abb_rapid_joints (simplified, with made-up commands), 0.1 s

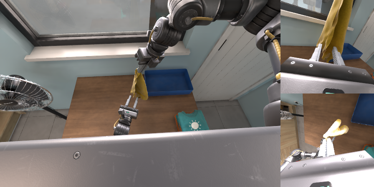R joints 96 22 -92 114 -64 1 162, 473 -25 436, 6 41 -91, 38 -85 -36, 2. L joints 11 16 -88 91 65 -6 18, 434 21 207, 94 -33 -4, -33 -94 0, 35. Torso joints 937. Base. Camera 116 -4 855, 48 -3 -88, -6 -100 0
T_ROB_R: MoveAbsJ [96.2,22.1,-91.8,113.9,-64.4,1.0,161.7], v10, fine, tool0;
T_ROB_R: g_MoveTo 2.2;
T_ROB_L: MoveAbsJ [10.6,16.0,-87.6,90.7,65.3,-6.5,18.1], v10, fine, tool0;
T_ROB_L: g_MoveTo 35.4;
Set_torso [937.5];
Set_base [0.0,0.0,0.0];

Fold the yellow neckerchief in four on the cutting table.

T_ROB_R: g_MoveTo 5.0;
T_ROB_L: MoveAbsJ [11.4,15.5,-86.9,89.4,64.2,-7.0,19.1], v80, fine, tool0;
